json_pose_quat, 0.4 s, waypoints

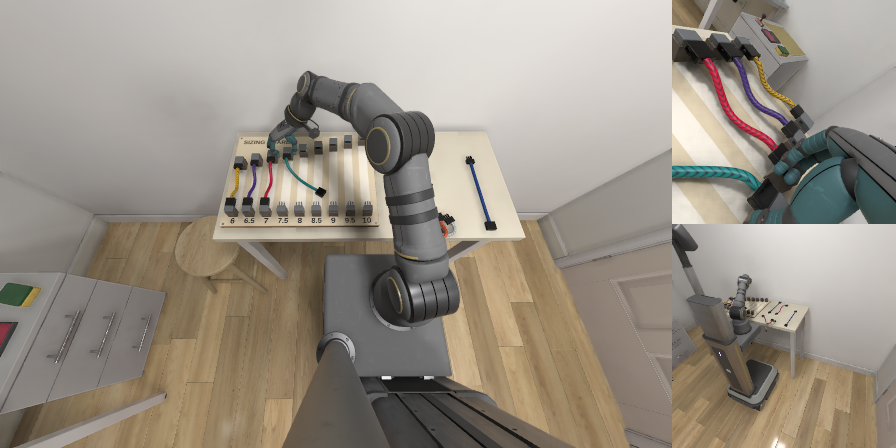R 497 317 861, 0 0 -100, -13 99 0, 38, tips 14 15 105, 18 64 106, 4 66 105. Base. Head 0 66. Camera 0 159 1415, 41 0 -91, 0 -100 0
{"arm": {"position": [0.497, 0.317, 0.861], "rotation": [0.000, -0.068, 0.998, 0.000], "gripper": 0.038, "thumb": [0.014, 0.015, 0.105], "index": [0.018, 0.064, 0.106], "middle": [0.004, 0.066, 0.105]}, "base": [0.000, 0.000, 0.000], "head": [-0.001, 1.149]}

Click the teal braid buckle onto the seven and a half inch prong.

{"arm": {"position": [0.472, 0.296, 0.882], "rotation": [0.001, -0.214, 0.977, -0.001], "gripper": 0.036, "thumb": [0.013, 0.015, 0.104], "middle": [0.004, 0.064, 0.105]}}
